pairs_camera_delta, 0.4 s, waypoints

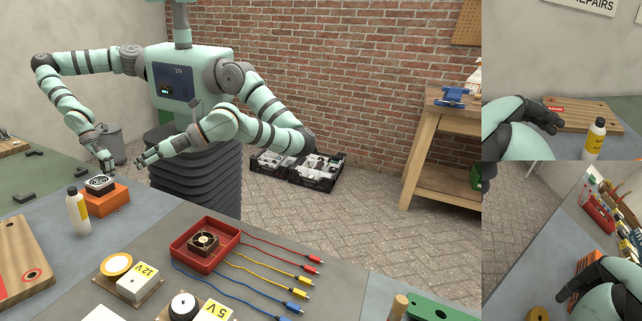R -457 45 1002, -3 89 45, 77 30 -56, 21, tips 13 16 104, 13 62 105, 5 36 62. L -222 -10 725, -72 32 61, 49 -39 78, 73, tips 13 4 105, 18 -82 106, 4 -82 105. Base. Camera 544, 3 -89 -45

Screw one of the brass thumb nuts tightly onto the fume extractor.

R: position x=-1 y=+19 z=+10 grip=-3 thumb thumb_x=+0 thumb_y=+3 thumb_z=+0 index index_x=+0 index_y=-3 index_z=+0 middle middle_x=+0 middle_y=+0 middle_z=-1 | L: position x=+0 y=+0 z=+0 thumb thumb_x=+0 thumb_y=+0 thumb_z=+0 index index_x=+0 index_y=-1 index_z=+0 middle middle_x=+0 middle_y=+0 middle_z=+0 | base forward=+0 left=+0 turn_left=+0.0
